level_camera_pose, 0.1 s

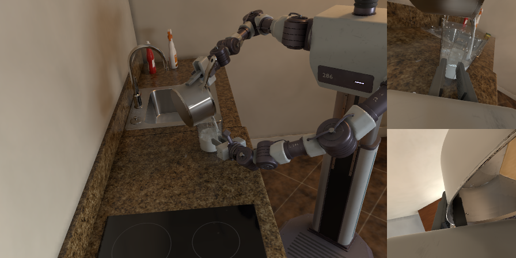R -73 519 1092, -62 22 -75, 29 96 4, 8. L 21 753 1066, -49 17 85, 86 0 50, 22. Camera 1757, -5 54 84, 100 9 0
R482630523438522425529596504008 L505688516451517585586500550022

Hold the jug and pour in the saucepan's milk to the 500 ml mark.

R482630523438521424528596503000 L505688517451517585587500550000
